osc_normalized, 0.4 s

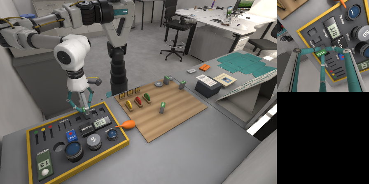R 484 -387 88, 0 -2 -100, 54 -84 2, 19, tips 0 -15 199, 12 8 199, -16 9 199. Base. Camera 979 -419 598, -63 41 -65, 51 86 5

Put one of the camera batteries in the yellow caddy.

[-0.001, -0.002, -0.055, 0.000, 0.000, 0.000, 0.95, 0.000, 0.000, 0.000, 0.000, 0.000, 0.000, 0.000, 0.000, 0.000, 0.000, 0.000, 0.000]
